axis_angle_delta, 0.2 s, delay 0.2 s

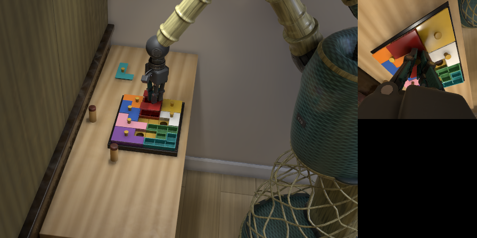R 649 -337 90, 0 0 -100, -37 93 0, 12. Camera 1086 1117 1291, -27 -71 -65, -95 29 7

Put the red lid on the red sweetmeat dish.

position: 0.1 0.0 -1.8; rotation: 0.90 -0.43 -0.09 0.1; gripper: 0.0
